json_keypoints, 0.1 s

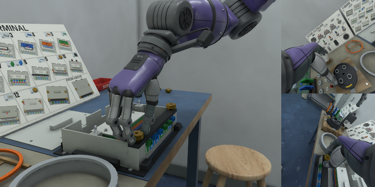R 334 37 70, 0 0 -100, 34 94 0, 27, tips 14 26 124, 24 68 125, 6 68 125, -10 40 66. L 411 353 255, 0 0 -100, -100 0 0, 96, tips 15 12 123, 21 -106 124, 4 -106 125, -13 -107 122. Base. Camera 156 400 245, 41 -88 -25, -91 -42 -1
{"right": {"points": [333.8, 37.2, 190.0, 326.3, 14.5, 70.1, 342.2, 59.1, 70.0], "thumb": [14.5, 25.5, 124.1], "index": [23.6, 68.0, 125.2], "middle": [5.9, 67.7, 125.0], "ring": [-10.3, 40.3, 65.9]}, "left": {"points": [411.4, 352.6, 375.0, 353.4, 352.8, 255.0, 469.4, 352.7, 255.0], "thumb": [15.0, 12.0, 123.1], "index": [21.1, -105.7, 124.2], "middle": [3.9, -106.2, 125.3], "ring": [-12.6, -106.9, 121.5]}, "base": [0.0, 0.0, 0.000]}

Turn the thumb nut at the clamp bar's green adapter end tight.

{"right": {"points": [334.3, 36.2, 189.6, 326.8, 14.0, 69.6, 342.4, 57.5, 69.5], "thumb": [15.1, 26.6, 124.1], "index": [23.6, 67.1, 125.2], "middle": [5.9, 66.7, 125.0], "ring": [-10.3, 40.3, 66.0]}, "left": {"points": [411.5, 352.7, 375.0, 353.5, 352.9, 255.0, 469.5, 352.8, 255.0]}, "base": [0.0, -0.2, 0.000]}
